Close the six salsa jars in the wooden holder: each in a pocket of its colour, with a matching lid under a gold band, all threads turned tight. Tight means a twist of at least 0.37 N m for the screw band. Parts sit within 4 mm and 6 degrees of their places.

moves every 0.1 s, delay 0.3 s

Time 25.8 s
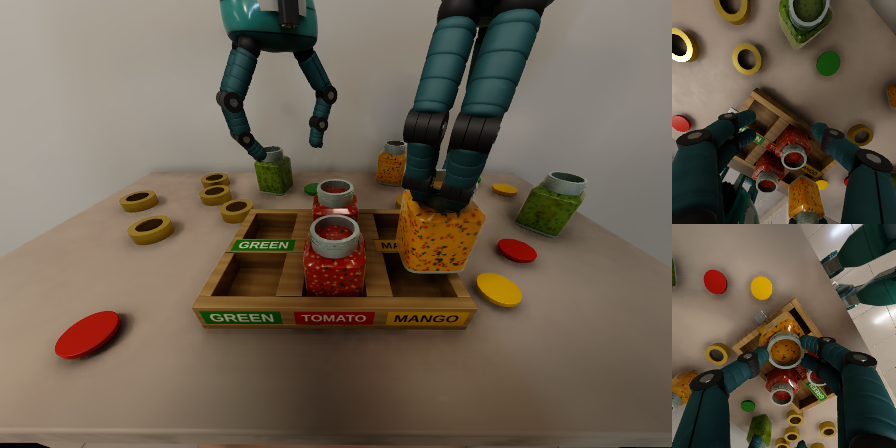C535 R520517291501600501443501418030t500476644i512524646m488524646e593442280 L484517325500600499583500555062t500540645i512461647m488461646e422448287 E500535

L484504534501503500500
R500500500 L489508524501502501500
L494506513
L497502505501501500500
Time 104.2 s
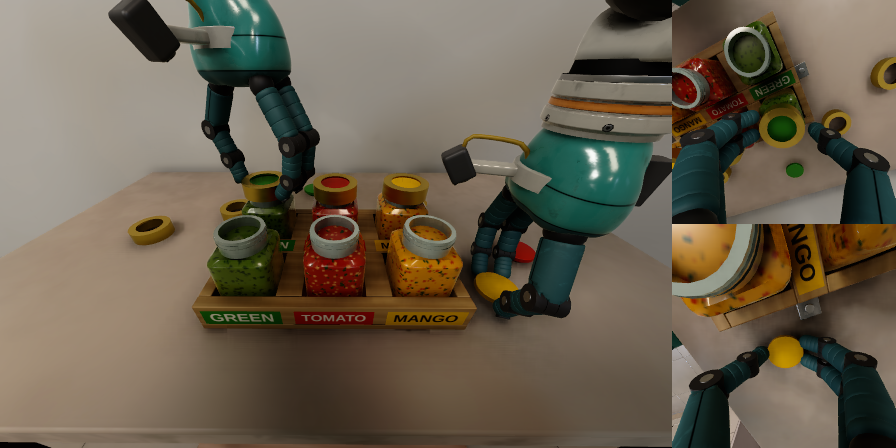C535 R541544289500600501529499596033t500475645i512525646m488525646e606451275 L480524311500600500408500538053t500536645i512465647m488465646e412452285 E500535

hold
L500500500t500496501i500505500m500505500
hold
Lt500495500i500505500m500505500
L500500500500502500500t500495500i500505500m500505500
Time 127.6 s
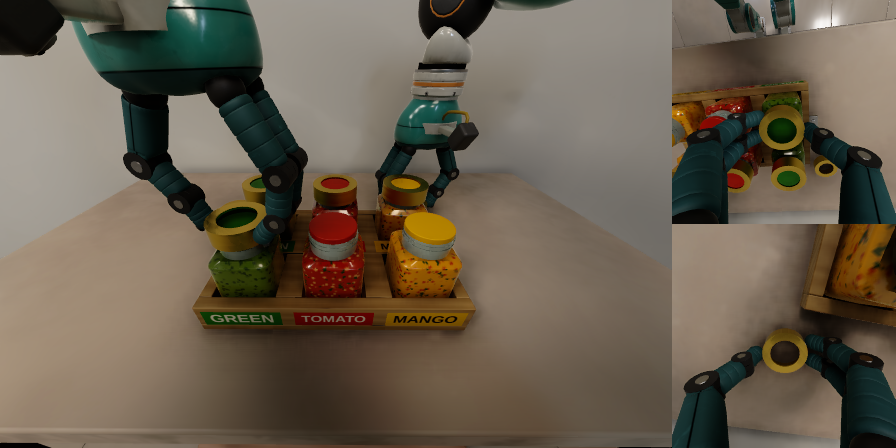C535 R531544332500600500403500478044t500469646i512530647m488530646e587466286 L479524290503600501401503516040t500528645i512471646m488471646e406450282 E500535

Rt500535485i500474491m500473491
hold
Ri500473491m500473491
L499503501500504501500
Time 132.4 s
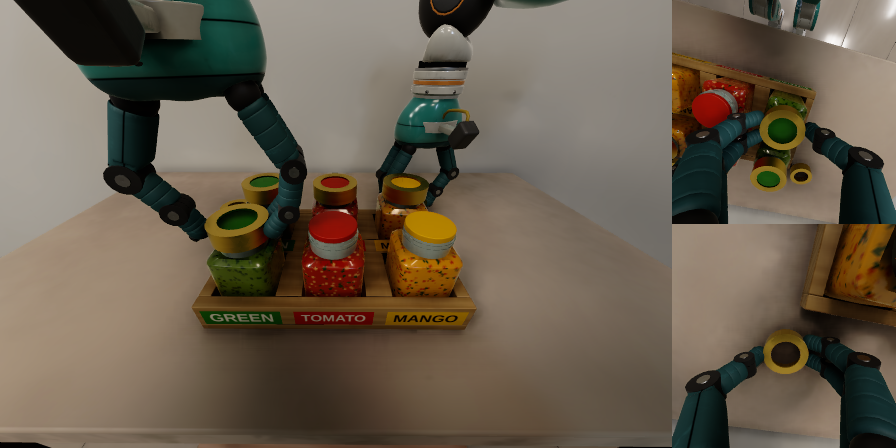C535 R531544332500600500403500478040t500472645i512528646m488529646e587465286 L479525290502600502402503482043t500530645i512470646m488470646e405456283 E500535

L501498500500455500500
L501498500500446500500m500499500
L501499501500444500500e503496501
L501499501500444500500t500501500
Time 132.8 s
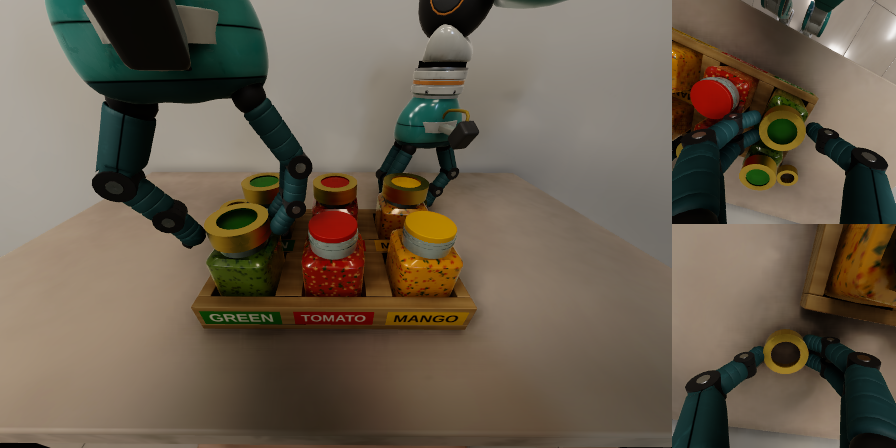C535 R531544332500600500403500478040t500472645i512528646m488529646e587465286 L479525290501600502410502456051t500534645i512466646m488466646e405456283 E500535

L501500500500444500500t500501500
L501501499500443500500t500500501
L501500500500444500500t500500501e502497501
L500500500500444500500
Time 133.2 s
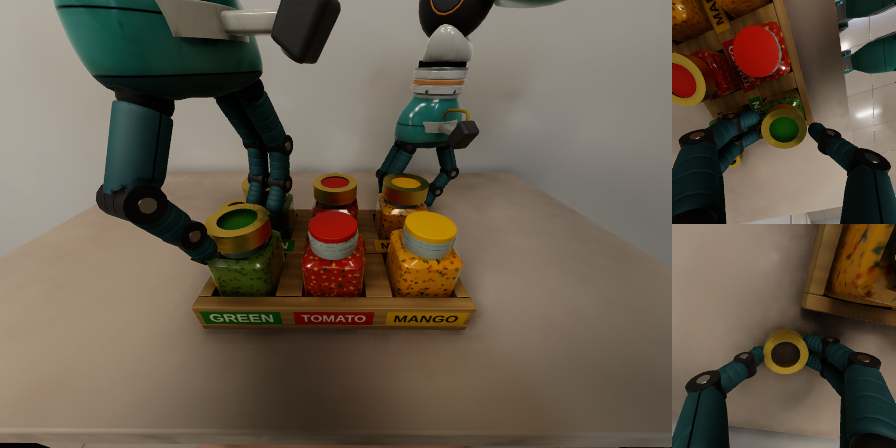C535 R531544332500600500403500478040t500472645i512528646m488529646e587465286 L480524290499600502473502404054t500536645i512465646m488465646e407455283 E500535

L500500500500444500500
L500501500500444499500
L501500501500443499500e500497500
L500500501500443500500
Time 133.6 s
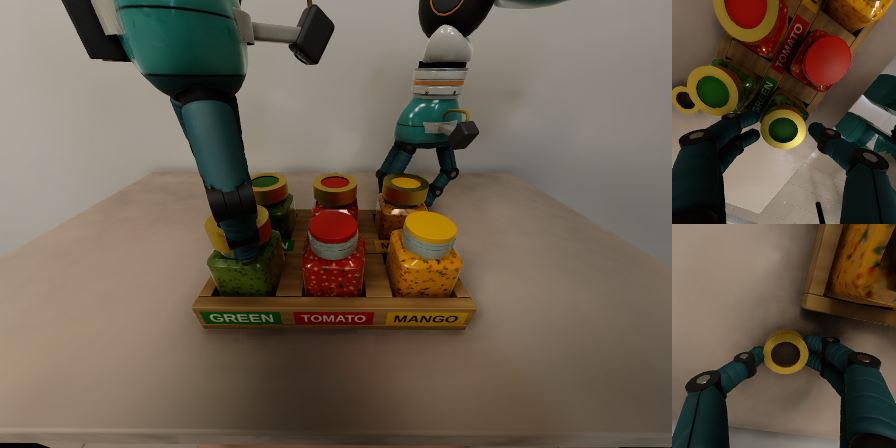C535 R531544332500600500403500478040t500472645i512528646m488529646e587465286 L480524290498600501554502416054t500536646i512465646m488465646e408454284 E500535

L500500501500444500500
L500500501501444500500
L500500501501443500500
L500500500500444500500e500495499
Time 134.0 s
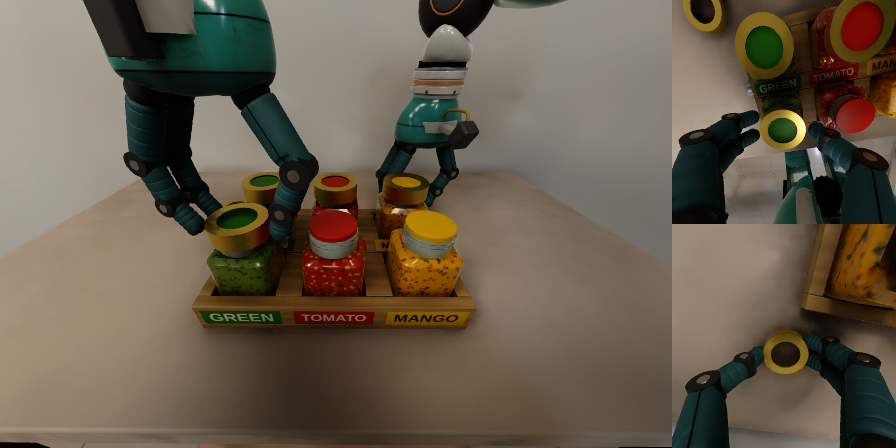C535 R531544332500600500403500478040t500472645i512528646m488529646e587465286 L480524290499600499599501485054t500536646i512465646m488465646e408454284 E500535

L499500500500444500500
L499500501500444500500
L499501500500443500500
L500500500501443500500
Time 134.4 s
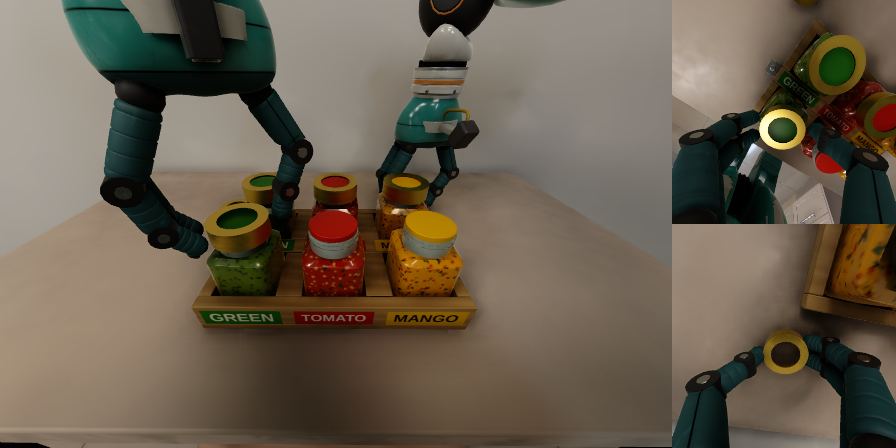C535 R531544332500600500403500478040t500472645i512528646m488529646e587465286 L480524290500600499577501564054t500536646i512465646m488465646e408453284 E500535

L500500500501443501500e501494499
L499500500500444501500
L500500500500444500500
L499501500500443500500
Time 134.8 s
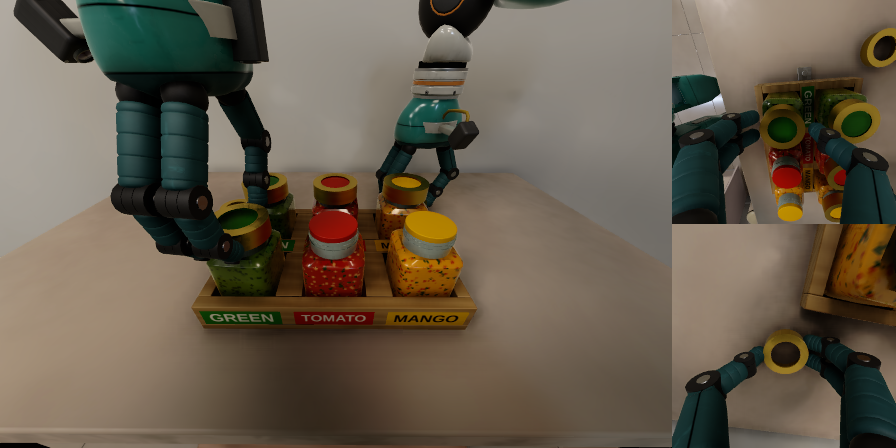C535 R531544332500600500403500478040t500472645i512528646m488529646e587465286 L480524291500600500503500600054t500536646i512465646m488465646e407452283 E500535

L499500500500447500500
L500500500500467500500
Rt500532487i500473490m500472490 L500500499
hold
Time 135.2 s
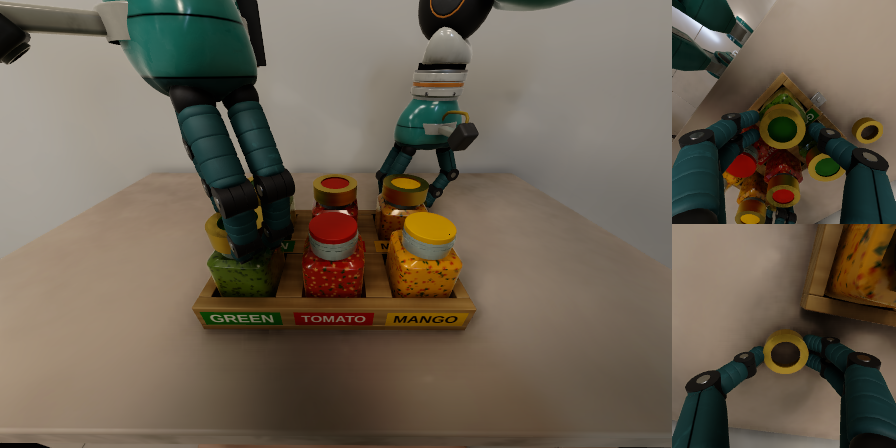C535 R531544332500600500403500478040t500472645i512528646m488529646e587466286 L480525291500600500427500569054t500536646i512465646m488465646e408451283 E500535

L500500500500500500500
hold
hold
L500499500t500496500i500504500m500504500
Lt500495500m500505500
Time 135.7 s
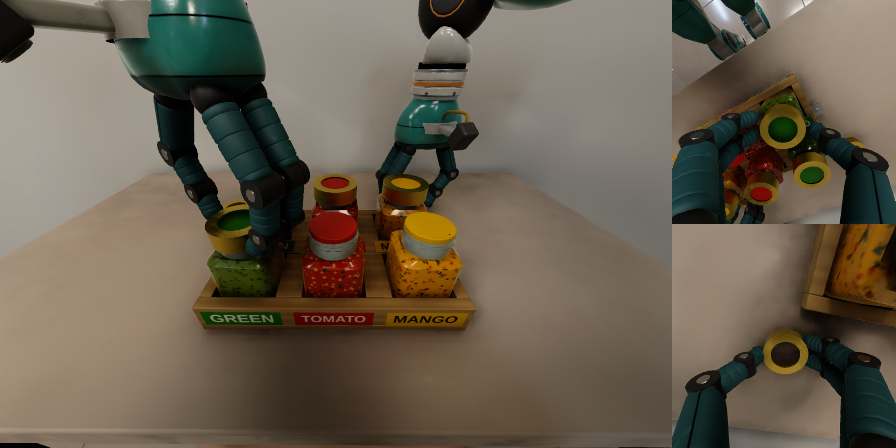C535 R531544332500600500403500478040t500472645i512528646m488529646e587465286 L480525290500600500416500554054t500536646i512465646m488465646e408451283 E500535

Lt500495500i500505500
L500500500500502500500t500495500i500504500m500505500
L500500500500508500500t500495500i500504500m500505500e501497501
L500501500500517500500t500499500i500500501m500500501
L500501500500533500500t500487496i500509498m500509498
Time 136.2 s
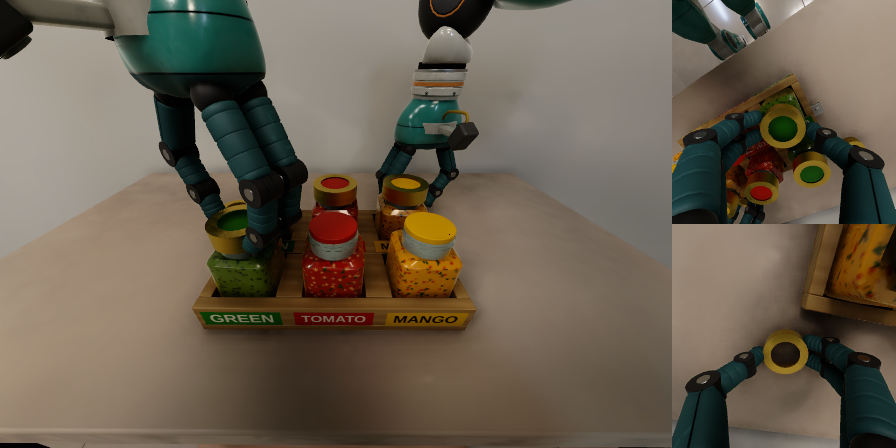C535 R531544332500600500403500478040t500472645i512528646m488529646e587465286 L480524290500600500416500554045t500531646i512469646m488469646e408451283 E500535

L500501500500547500500t500474491i500519495m500519495
L501501500500553500500t500466485i500527491m500527491
L501500500500554500500m500526491e501501500
L501500500500553500500t500467485i500527491m500527491
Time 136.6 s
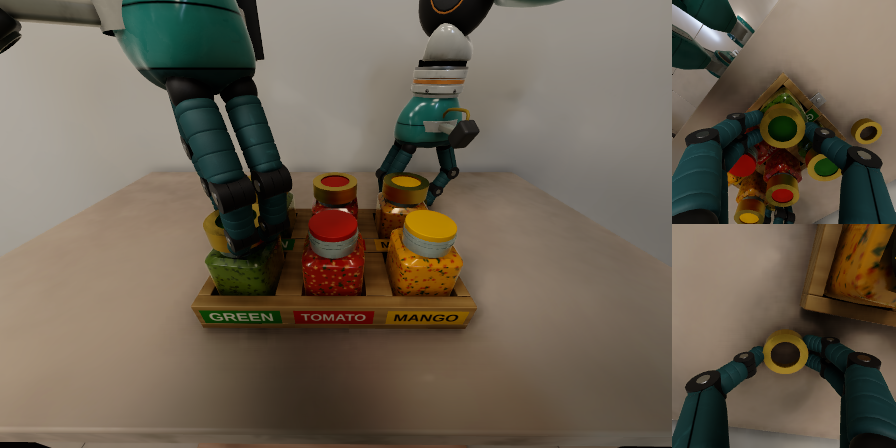C535 R531544332500600500403500478040t500472645i512528646m488529646e587465286 L480524290500600500441500581042t500529645i512470646m488471647e408450283 E500535

L501500500500554500500
L500500500500554500500
L500500500500554500500e500500500
L500500500500553500500
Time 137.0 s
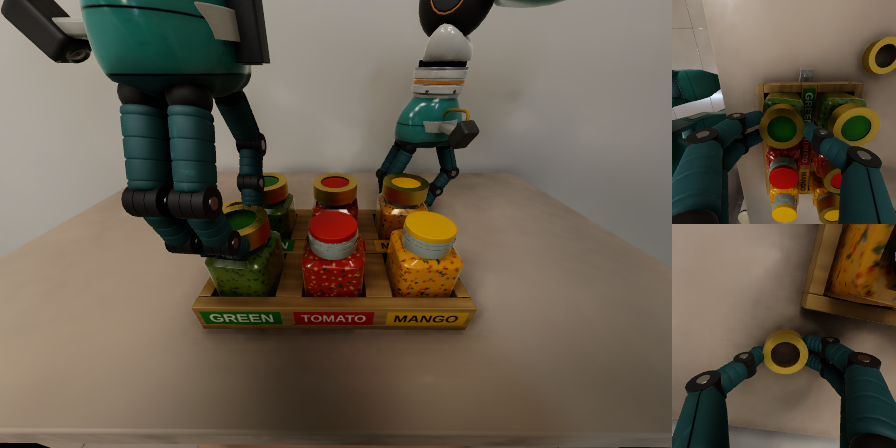C535 R531544332500600500403500478040t500472645i512528646m488529646e587465286 L480525290500600500517500599040t500528645i512471646m488472646e408451283 E500535

L500500500500554500500
L500500500500554499500
L500500500500554499500
L500500500500554500500e500500500
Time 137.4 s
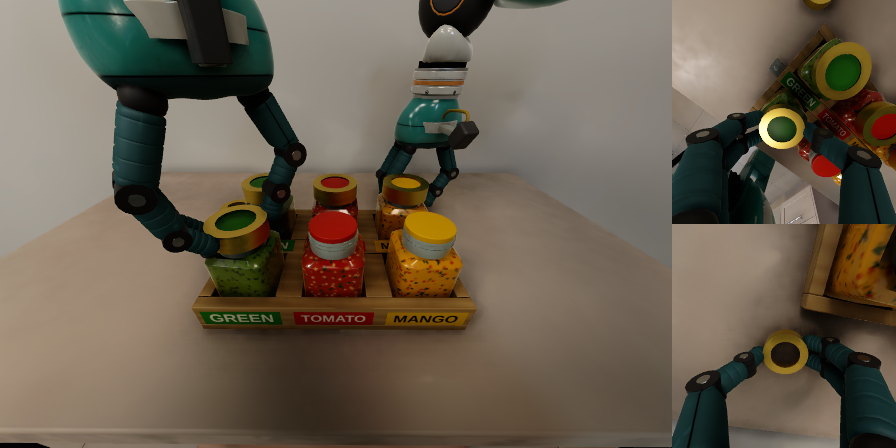C535 R531544332500600500403500478040t500472645i512528646m488529646e587465286 L480525290499600500583501556039t500528645i512471646m488471646e408453283 E500535

L500501500500554500500
L500501500500554500500
L500500500500554500500
L500500500500554500500e500500500
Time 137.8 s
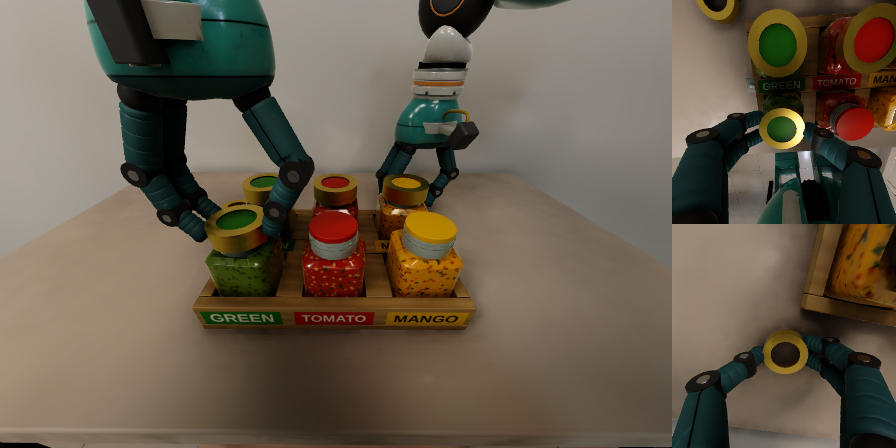C535 R531544332500600500403500478040t500472645i512528646m488529646e587465286 L480525290500600500597500477039t500528645i512471646m488471646e408454283 E500535

L500500500500554500500
L499500500500554500500
L499501501500553500500
L500500501500553500500
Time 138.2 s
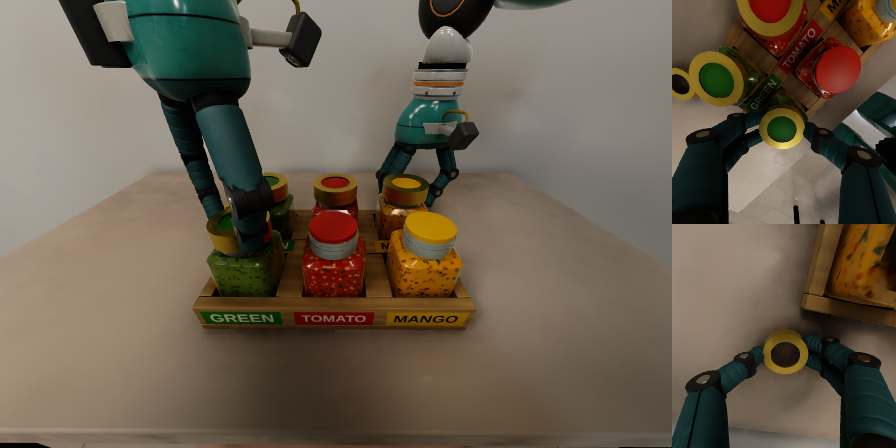C535 R531544332500600500403500478040t500472645i512528646m488529646e587465286 L480525290500600500551500414039t500528645i512471646m488471646e407455283 E500535

L500500501500551500500e500499500
L500500501500536500500
L500500501500519500500
L501500500500512500500
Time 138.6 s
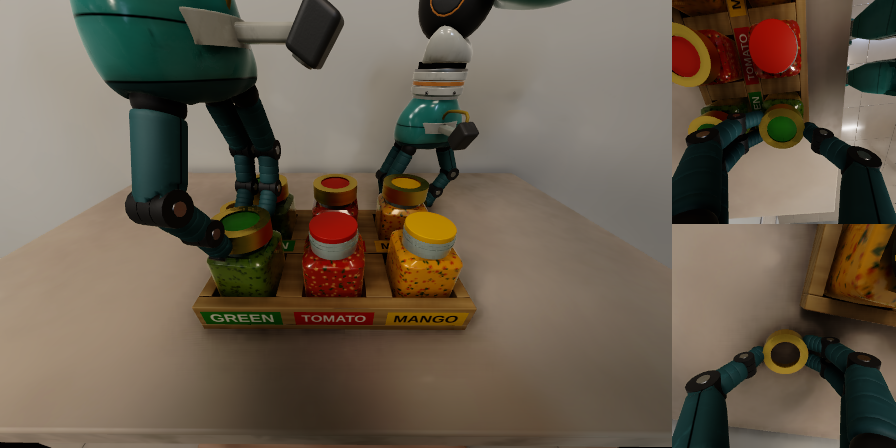C535 R531544332500600500403500478040t500472645i512528646m488529646e587465286 L480525290500600500473500404039t500528645i512471646m488472646e407456283 E500535

L501500500500510500500
L501500501500510500500
L500500501500511500500
L500500501500511499500
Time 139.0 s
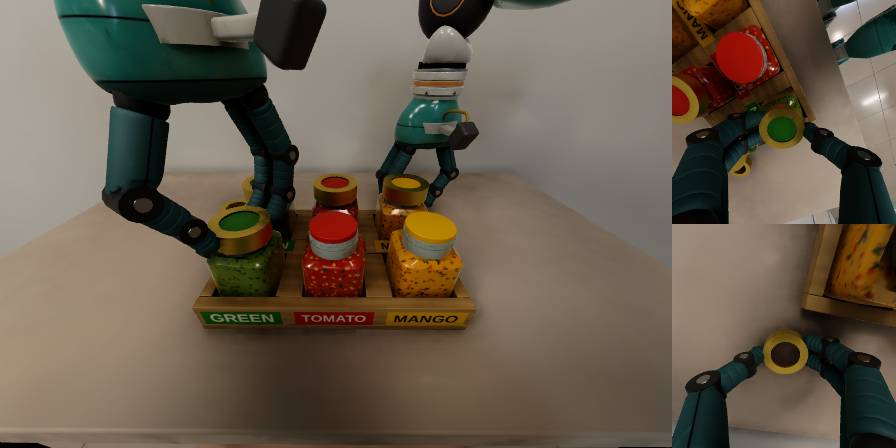C535 R531544332500600500403500478040t500472645i512528646m488529646e587465286 L480525290499600500445500416039t500528645i512471646m488472646e407456283 E500535

L501500500500510499500
L501500500500511500500
L501500500500511500500
L501500500500508500500
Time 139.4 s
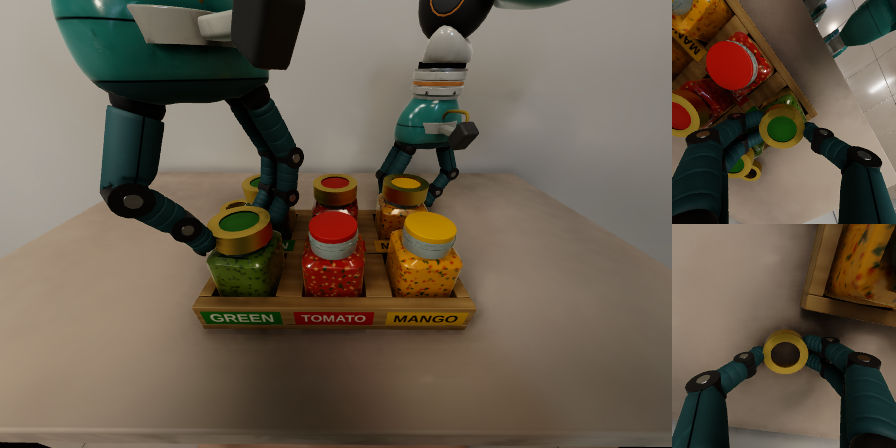C535 R531544332500600500403500478040t500472645i512528646m488529646e587465286 L479525290500600500433500425040t500528645i512471646m488472646e407456283 E500535

L501500500500506500500
L500500500500500500500
hold
hold
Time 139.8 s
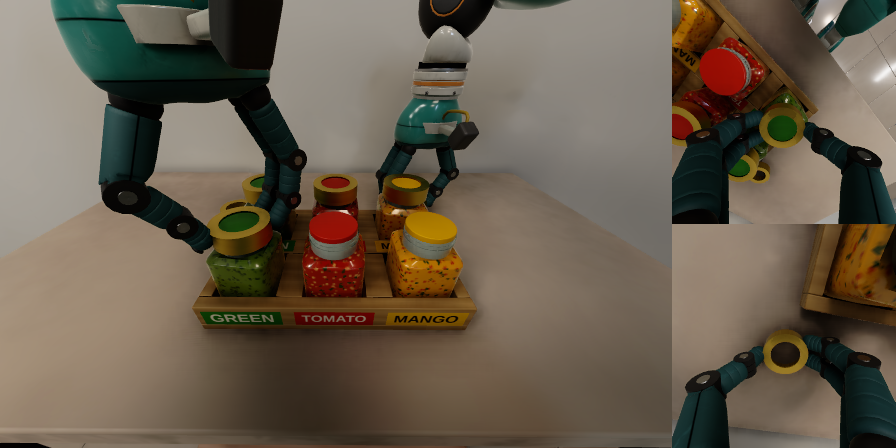C535 R531544332500600500403500478040t500472645i512528646m488529646e587465286 L479525290500600500426500433039t500528645i512471646m488472646e407457283 E500535

hold
hold
R500498500500499500500 L501500500500500500500t500469487m500525491
R500487500500493500500 L501500500500492500500t500484496i500514497m500512497
R500474500500484500500 L501500500500485500500t500501500i500500501m500500501
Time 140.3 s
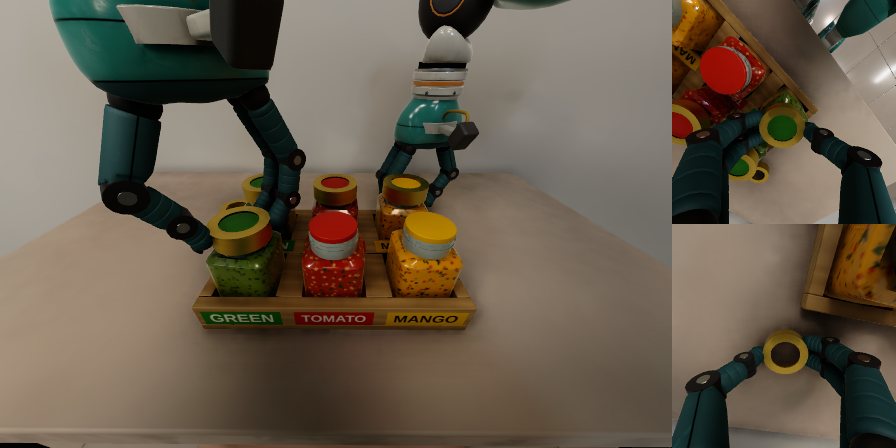C535 R531544332500600500403500478040t500472645i512528646m488529646e587465286 L479525290500600500427500432039t500528645i512471646m488472646e406457283 E500535

R500464500500471500500 L500500500500489500500t500501500i500498500m500499500
R500460498500459500500 L500500500500496500500t500502500i500497500m500498500
R497459491499454500500e505479496 L500499500500499500500t500502499i500496499m500497499
R495462482499453500500e507479495 L500496500t500508500i500491500m500490500
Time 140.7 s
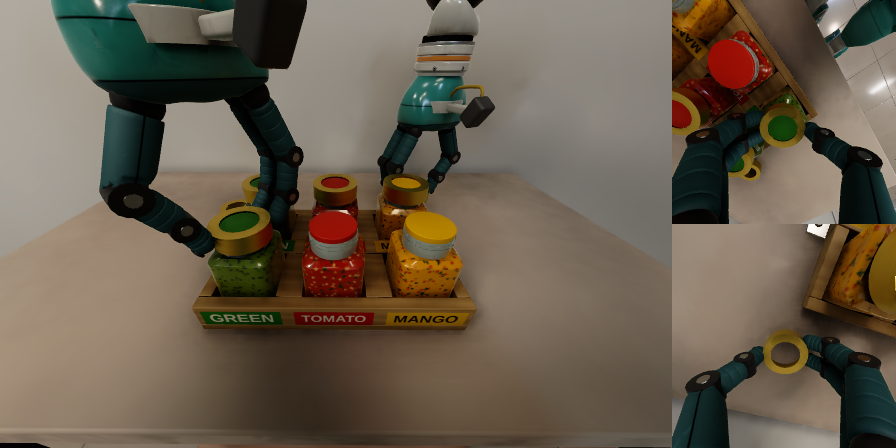C535 R531536332500600500408500461040t500472645i512528646m488529646e588463285 L479525290500600500437500422043t500530645i512470647m488471647e406457283 E500535

R491473472500453500500e509485494 L500490500t500514500i500489500m500486500
R489485464500453500500e509491495 L499485501500498500500t500511500m500489500
R488492460499453500500e508494495 L496481508500486500500t500506500
R488498458499454500500e506498497 L492482516500472500500
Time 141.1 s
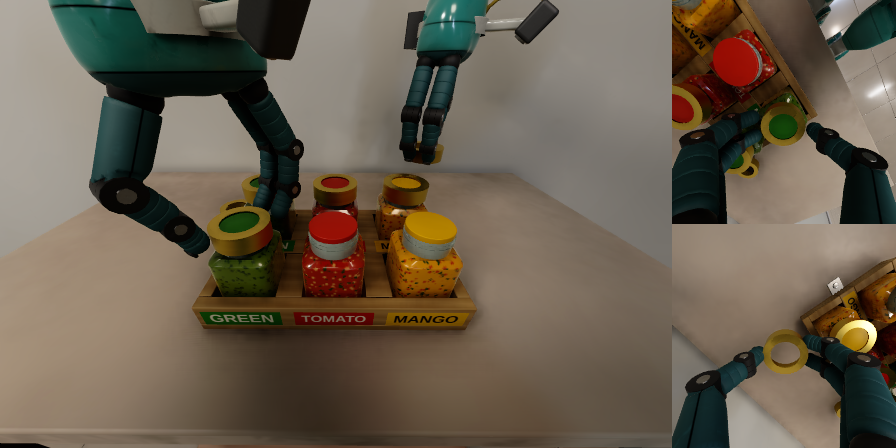C535 R529519326500600500453500412040t500472645i512528646m488529646e590454284 L479524290500600500439500421055t500536645i512463646m488465647e406456283 E500535

R487500458499453500500e504500498 L490486523500462500500
R487501458499453500500e501501500 L487494528499457500500
R487500458500453500500e499500501 L486499531500454500500
R487501459500454500500e496501502 L486502531500454501500
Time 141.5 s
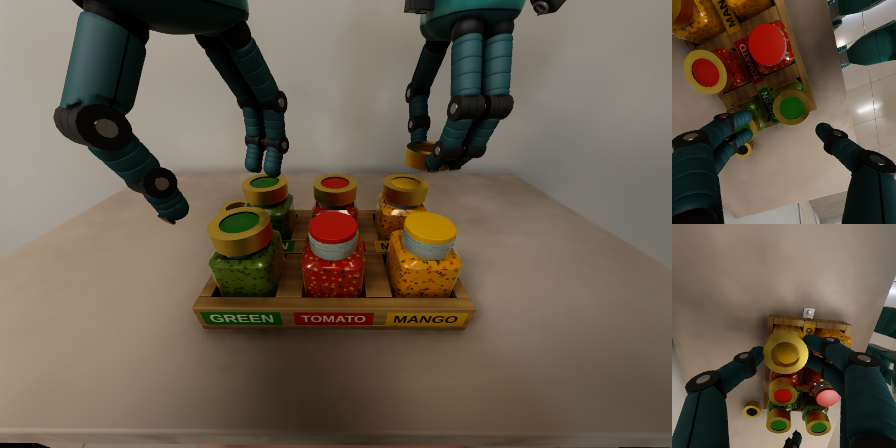C535 R524516309500600501522501403040t500472645i512528646m488529646e594451281 L477516295500600501463501407070t500544645i512457647m488457647e405452282 E500535

R489501464499460500500e495501503 L486502531500455501500
R492501472499469500500 L486502531501455500500
R495502483499481500500 L486506530501454500500
R498501493499492500500 L487507529501455500500
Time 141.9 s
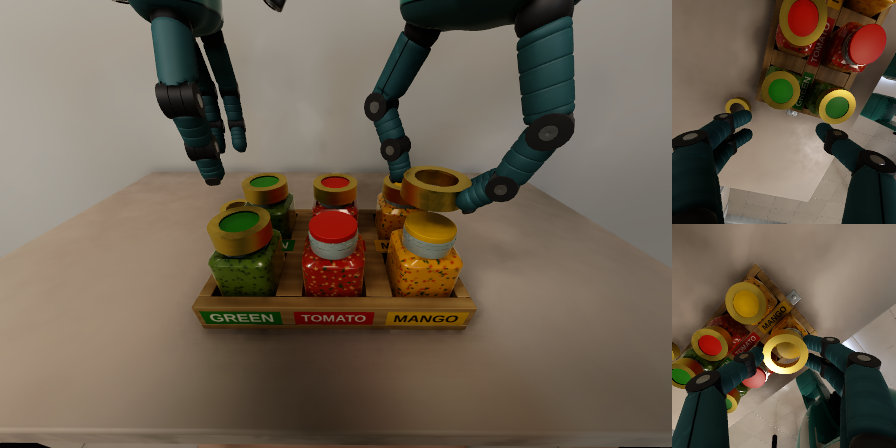C535 R518517290500600501580501440040t500472645i512528646m488529646e593451282 L471516308500600499531500405071t500544645i512457647m488457647e403451281 E500535

L488513527500455500500e504503502
R500500500 L490519524500455500500
L492525517501455501500
L494530511501455501500
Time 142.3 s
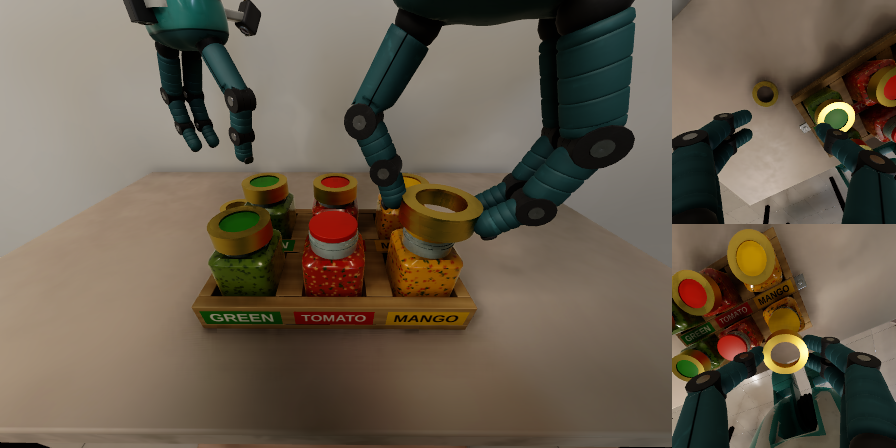C535 R517517284500600500592500461040t500472645i512528646m488529646e591452283 L465518321500600500585500447071t500544645i512457646m488457647e403452281 E500535

L497528506501459500500
L499525502500465500500
L500516501500478500500
L501506500500491500500
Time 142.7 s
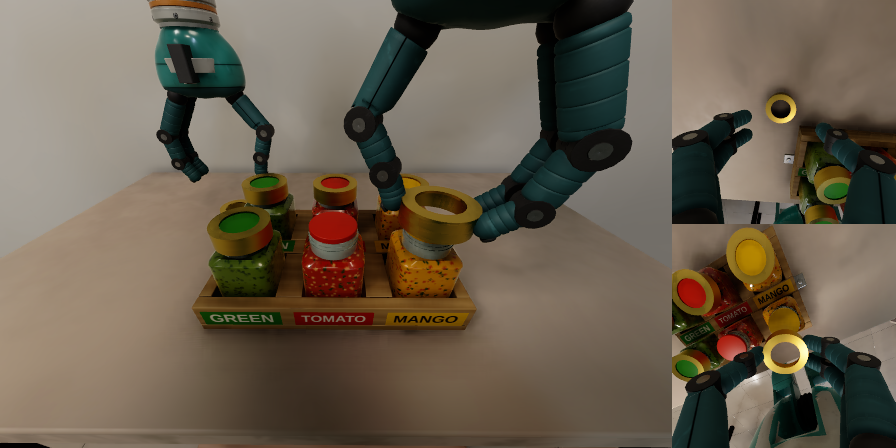C535 R516517284500600500592500461040t500472645i512528646m488529646e591452283 L462530328500600500599500511071t500544645i512457646m488457647e406456283 E500535

L500501500
hold
hold
hold
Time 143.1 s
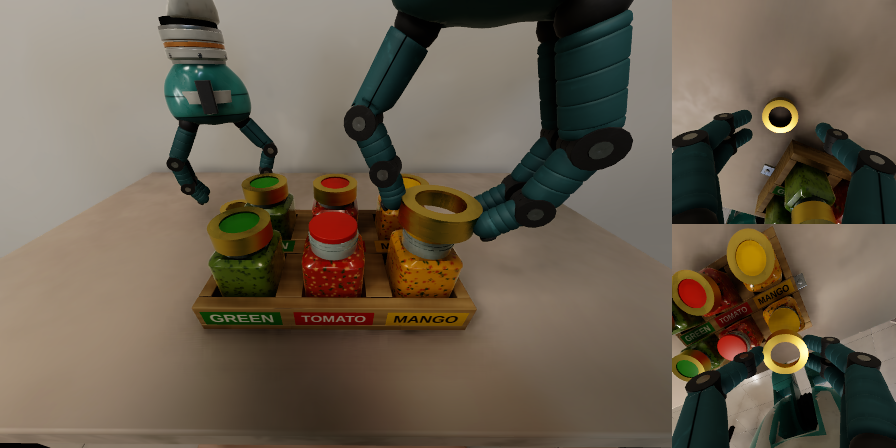C535 R516517284500600500592500461040t500472645i512528646m488529646e591452283 L462535329500600500593500538071t500544645i512457647m488457647e406460283 E500535

hold
R502503506500494500500 L499509499t500495500i500505500m500505500
R505505511500488500500 L498518499
R506507513500487500500 L498521499t500495500i500505500m500505500
R505507512500488500500 L499516500t500495500i500505500m500505500
R503509508500492500500 L500510500t500495500i500505500m500505500
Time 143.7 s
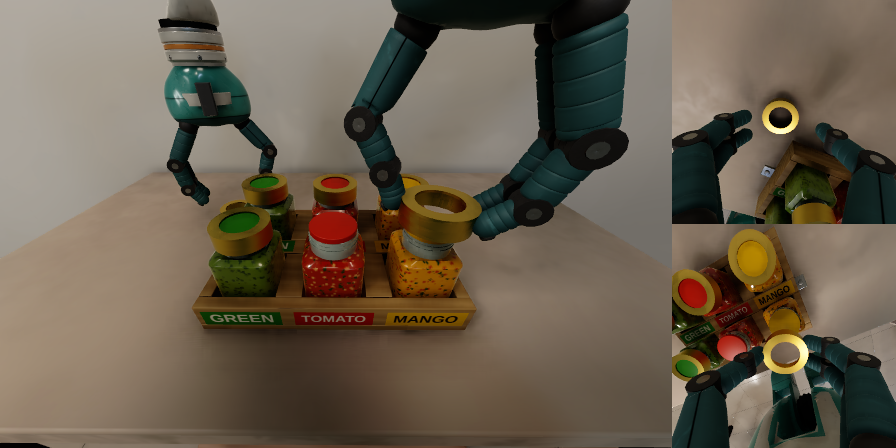C535 R517518285500600500593500464040t500472645i512528646m488529646e592452283 L462537329500600500593500538069t500543645i512458647m488457647e406461283 E500535

R501511503 Lt500495500i500505500m500505500
R500510500 Lt500495500i500505500m500505500
R500508499 Lt500495500i500505500m500505500
Lt500495500i500505500m500505500
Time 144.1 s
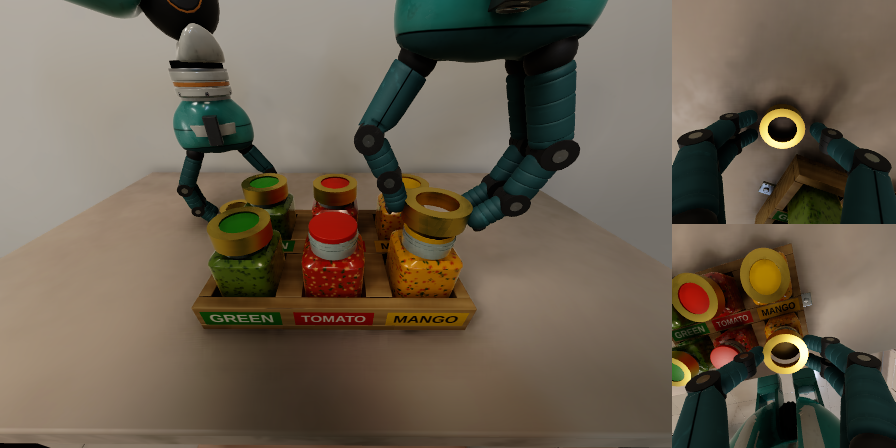C535 R519521290500600500598500480040t500472645i512528646m488529646e593455282 L461544328500600499593500538056t500537645i512464647m488464647e406465284 E500535

R500502500 Lt500495500i500505500m500505500
Lt500500501i500505500m500505500
Lt500494499i500505499m500505499
Lt500480494i500514496m500514496
